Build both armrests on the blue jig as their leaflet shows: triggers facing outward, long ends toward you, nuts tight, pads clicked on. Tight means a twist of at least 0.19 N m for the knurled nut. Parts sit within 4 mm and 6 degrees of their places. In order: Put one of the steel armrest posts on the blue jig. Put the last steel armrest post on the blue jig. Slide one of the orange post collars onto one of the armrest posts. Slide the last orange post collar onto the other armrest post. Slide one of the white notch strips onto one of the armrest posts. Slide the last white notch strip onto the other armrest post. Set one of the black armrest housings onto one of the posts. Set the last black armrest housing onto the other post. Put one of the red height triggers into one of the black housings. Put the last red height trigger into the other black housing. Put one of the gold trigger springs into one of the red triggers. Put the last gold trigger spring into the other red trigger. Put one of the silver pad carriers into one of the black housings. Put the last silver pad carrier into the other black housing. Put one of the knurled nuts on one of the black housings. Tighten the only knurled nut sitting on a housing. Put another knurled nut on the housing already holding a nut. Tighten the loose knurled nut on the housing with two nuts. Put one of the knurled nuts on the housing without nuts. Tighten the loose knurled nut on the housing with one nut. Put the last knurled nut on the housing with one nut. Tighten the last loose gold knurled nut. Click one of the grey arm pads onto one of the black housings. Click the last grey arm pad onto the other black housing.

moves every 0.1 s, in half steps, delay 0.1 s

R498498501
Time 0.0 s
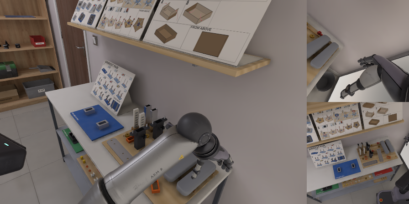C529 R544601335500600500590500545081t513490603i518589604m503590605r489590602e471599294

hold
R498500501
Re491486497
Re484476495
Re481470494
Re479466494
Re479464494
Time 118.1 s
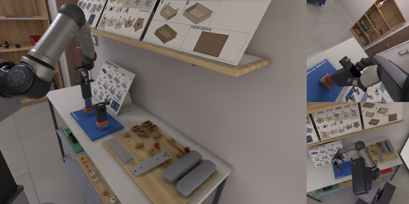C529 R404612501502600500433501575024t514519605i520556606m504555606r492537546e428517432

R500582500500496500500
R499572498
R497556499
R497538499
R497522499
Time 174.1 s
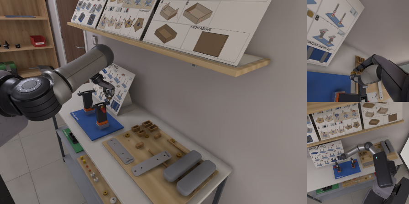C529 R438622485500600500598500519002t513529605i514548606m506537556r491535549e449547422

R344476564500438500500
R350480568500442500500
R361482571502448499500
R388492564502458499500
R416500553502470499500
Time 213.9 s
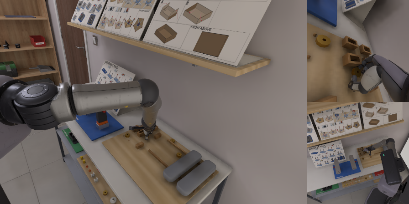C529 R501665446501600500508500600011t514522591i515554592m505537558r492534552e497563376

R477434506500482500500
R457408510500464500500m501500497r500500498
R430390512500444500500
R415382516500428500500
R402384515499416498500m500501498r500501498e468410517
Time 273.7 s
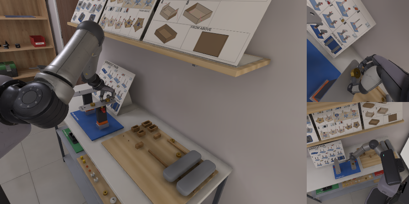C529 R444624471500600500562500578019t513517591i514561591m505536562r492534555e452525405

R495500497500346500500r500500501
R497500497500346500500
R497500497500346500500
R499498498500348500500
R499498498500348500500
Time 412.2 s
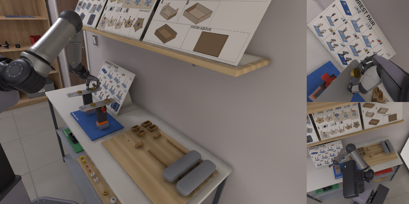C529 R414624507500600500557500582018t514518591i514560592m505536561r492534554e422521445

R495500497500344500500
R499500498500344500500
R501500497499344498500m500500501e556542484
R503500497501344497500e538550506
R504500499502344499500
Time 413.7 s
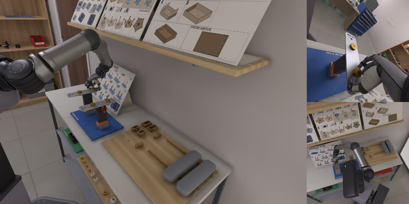C529 R413624507500600500400500509017t514519591i514559592m505536562r492534555e434538448

R497498499500510500500i500495500
R497498499500512500500t500503500i500499500
R497498499500516500500t499499499i500498499
R497498499500526500500t500502498i501495497m500500498r500500499
R499498498500564500500t500505497i501492496m500500497r500500497
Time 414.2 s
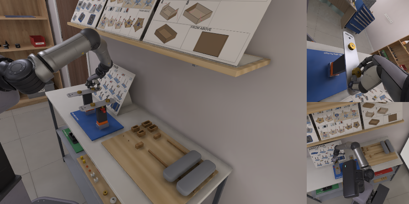C529 R413624507500600500402500518012t514521590i514556592m505536562r492534555e435537446

R499498498500604500500t501506498
R499496498500634500500t501507498i501492498m500500497
R499496498500648500500m500500497r500500498
R501496497500654500500t501508497i501492497r500500498
R501498496500656500500m500500497r500500498e460450494
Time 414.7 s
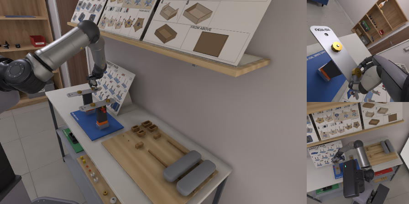C529 R413624507499600500448500585011t514522591i514555592m505536557r492534551e435527439

R503498495500658500500
R504498492499658498500m500500497r500500498
R504498492499658498500e409478549
R500498494499658496500
R498498494499658498500m500501499r500501499
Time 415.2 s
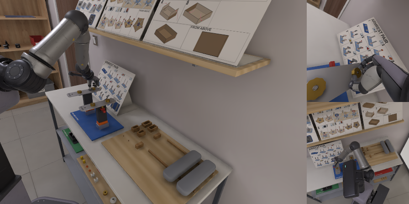C529 R414624507499600500550500586010t514522591i514554592m505536554r492534549e421520445

R496498495499658498500
R492498494500656500500
R490498495498656501500m500501499r500501499
R488498496498656501500
R489500497499656503500
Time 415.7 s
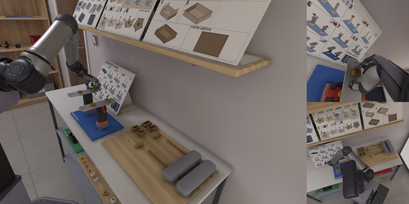C529 R414624506500600501599500486011t514523591i514555592m505538552r492535547e409527456

R489500499499658503500
R490500501499658503500
R492500501499656503500
R492500501498648501500
R494500500498608501500
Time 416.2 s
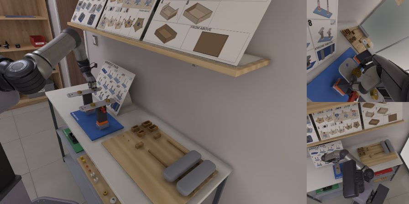C529 R413624506500600500545500411011t514523591i514555592m505538552r492536547e409543463

R496500499500562500500
hold
hold
hold
hold
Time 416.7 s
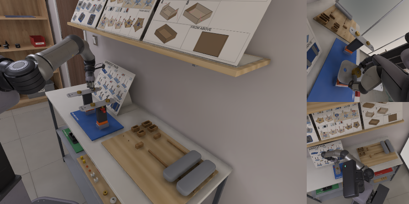C529 R413624506500600500519500402011t514523591i514555592m505538552r492536547e411547464

R497498499500484500500t501505498i501494498
R497498497500464500500t500502499i500498499
R497498497500424500500t500499500i500501500
R499498496502388499500t499498500i500502500e481442487
R499498496502362499500t499496501i500503500
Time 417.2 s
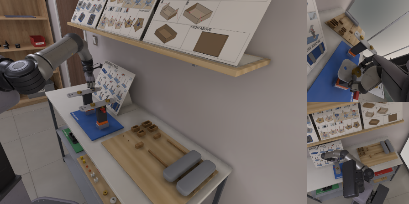C529 R413624506500600500550500413013t515521591i514556592m505538552r492536547e409543463

R501496496499350498500t499495501i500504500
R499496498499346498500t499496500
R499496498499344498500t499499499m500500502r500500501e509422457
R499498498500344500500m500499505r500499504
R497498499500344500500r500498505
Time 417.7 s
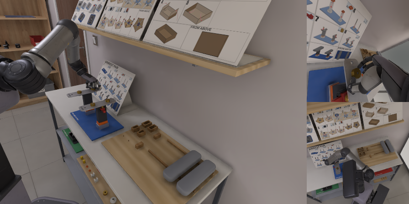C529 R414624507500600501600500499019t514517591i514560592m505538554r492535548e409528456

R497498497500342500500m500500505r500498505
R495498497499342498500m500499504r500499504
R494498496499342498500r500500502
R494500496498344501500t500501500e594496440
R494500496498344501500m500500501r500500501
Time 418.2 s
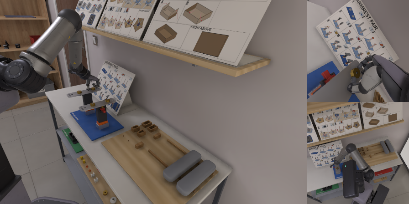C529 R413624507500600500548500588018t514518590i514560592m505536560r492533554e421520445

R497500497500344500500m500500502
R499498498502344499500
R501500497502344499500
R502500499501344497500
R504500499501344497500e525564525
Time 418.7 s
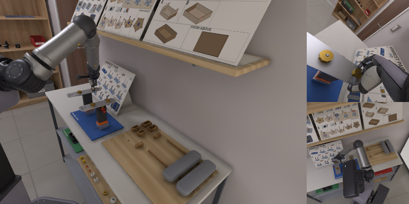C529 R412624507500600500446500584018t514518591i514560592m505536562r492533555e436527438

R506500498499344498500r500500501
R504500499500352500500
R501498497498392501500
R501498496499438503500
R499498496
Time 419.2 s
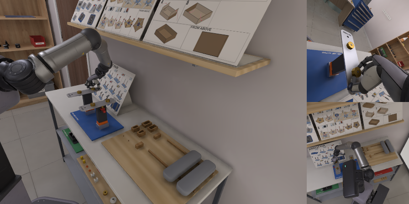C529 R413624507500600500401500512017t514518591i514560592m505536562r492533556e436538446

hold
hold
hold
R497498499499504498500t500504500i500495500
R496498499499506498500t501505500
R496496499501510497500i501494500
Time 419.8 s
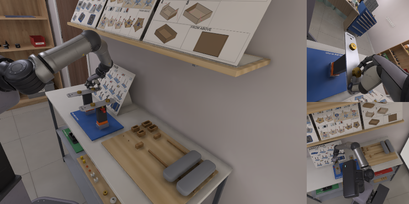C529 R413624507500600500400500509015t514520591i514558592m505536562r492533556e435539447

R497498499502512499500i500500499
R499498498500516500500t500499499i501498498
R499498498500526500500t500502498i501495497m500500498r500500498
R497498499500562500500t500505498i501491497m500500497
R498496501500602500500t501507498r500500497
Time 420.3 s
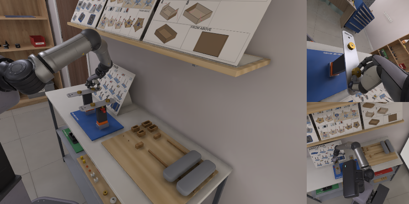C529 R413624507500600500403500526011t514522590i515555591m505536561r492533554e437536445

R499496498501634502500t501508498i501492498m500500497
R501498496501650502500m500500497r500500498
R501498496501656502500t501508497r500500498
R501498496500658500500m500500497r500500498e450444502
R501500496499658498500
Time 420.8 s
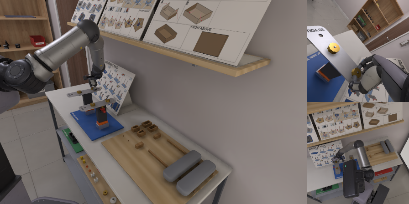C529 R413624507499600500457500590011t513522591i515554592m505536557r492533551e434525438

R504500492499658498500m500500497r500500498
R504500492499658498500e395472552
R502500493499656498500
R498500494499656498500i501492496m500501499r500501498e399506558
R494500494499658498500
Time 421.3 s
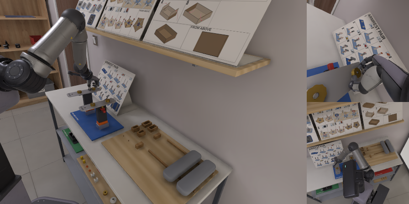C529 R414624507499600501559500581011t514522591i515554592m505536554r492533549e416520448

R492498494500658500500
R490500495498658501500
R490500495499656503500m500501500r499501499
R488500496499656503500
R489500497499656503500
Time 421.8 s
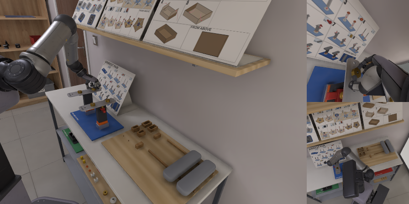C529 R414624506501600501599499486011t514522591i514554592m505538553r491535547e407530458

R489500499499658503500
R490500501499658503500
R492500501501648502500
R494500500501608502500
R496500499500562500500
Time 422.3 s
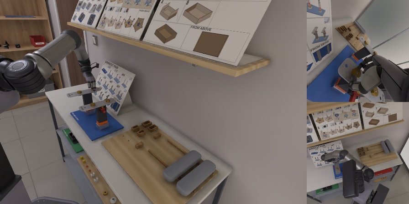C529 R413624506500600500530500405011t514522591i515554592m505538553r491535547e409545464

hold
hold
hold
hold
R497500499500484500500t501506497i501494498r500501500
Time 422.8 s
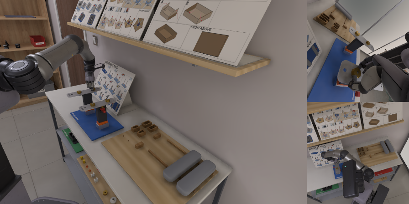C529 R412624506500600500519500402011t514522591i515554592m505538553r491535547e410547464

R497500497500464500500t500502499i500498499r500501500
R497498497500424500500t500499500i500501500r500499500
R499498496500388500500t499497500i500502500r500499500
R499498496500362500500t499496501i500503500
R499498498500350500500t499496500i500504500
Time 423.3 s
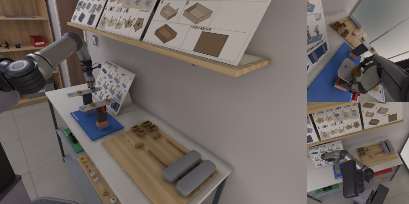C529 R413625506500600500558500418015t515520591i514557592m505538553r491535547e408540462

R499496498500344500500t499497500i499504500
R499496498499344498500t499499500m500499504r500499504
R497496499499344498500m500500505
R497498497499344498500t500501500m500500505r501499505
R497498497500342500500m500500505r501500505
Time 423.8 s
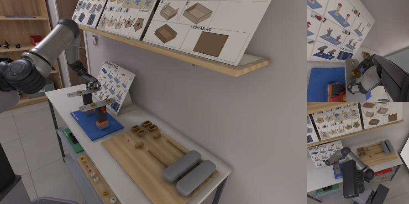C529 R414624507500600500599500510019t514517591i514561592m505538557r491534550e412526454

R495498497500342500500m500499504
R495498497498342501500m500499503r500500503
R495500497498344501500
R495500497500344500500m500500501
R497500497500344500500
